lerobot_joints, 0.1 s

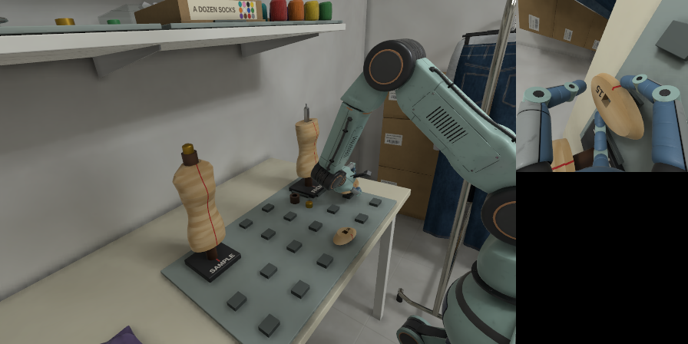R joints -5 28 119 -86 60 -17, 442 -173 74, 20 -84 -50, 3 51 -86, 58, tips 0 -33 145, 35 17 146, -35 17 146. Torso joints 156. Base. Camera -63 650 569, 72 -55 -41, -64 -76 -10
{"j1.pos": -5.1, "j2.pos": 28.3, "j3.pos": 118.7, "j4.pos": -85.8, "j5.pos": 60.4, "j6.pos": -16.9, "grip.pos": 41, "thumb_x.pos": 0.0, "thumb_y.pos": -32.8, "thumb_z.pos": 144.6, "index_x.pos": 35.1, "index_y.pos": 16.6, "index_z.pos": 146.0, "middle_x.pos": -35.2, "middle_y.pos": 16.6, "middle_z.pos": 146.1, "t1.pos": 155.7, "forward.pos": 0.0, "left.pos": 0.0, "turn_left.pos": 0.0}

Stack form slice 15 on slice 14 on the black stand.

{"j1.pos": -5.2, "j2.pos": 22.2, "j3.pos": 119.1, "j4.pos": -82.5, "j5.pos": 61.1, "j6.pos": -23.4, "grip.pos": 30, "thumb_x.pos": 0.0, "thumb_y.pos": -32.6, "thumb_z.pos": 144.5, "index_x.pos": 25.6, "index_y.pos": 14.3, "index_z.pos": 144.1, "middle_x.pos": -25.5, "middle_y.pos": 14.2, "middle_z.pos": 144.2, "t1.pos": 155.7, "forward.pos": -0.1, "left.pos": 0.2, "turn_left.pos": 0.0}
